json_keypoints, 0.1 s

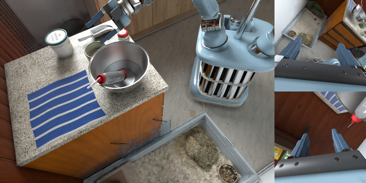R 615 -641 997, 68 -65 -34, 29 66 -69, 61. L 357 276 956, 57 -61 -56, -47 -79 39, 94. Camera 1038 -316 1402, -47 -23 -85, -29 95 -10
{"right": {"points": [533.4, -563.0, 1037.5, 603.3, -667.9, 1025.1, 627.2, -613.8, 969.1]}, "left": {"points": [288.6, 349.3, 1023.2, 329.8, 231.1, 978.6, 383.2, 321.6, 934.2]}}

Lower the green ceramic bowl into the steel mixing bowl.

{"right": {"points": [524.5, -599.7, 1039.5, 589.1, -706.6, 1060.6, 611.8, -676.1, 988.5]}, "left": {"points": [288.5, 349.1, 1023.2, 329.8, 230.9, 978.7, 383.2, 321.3, 934.3]}}
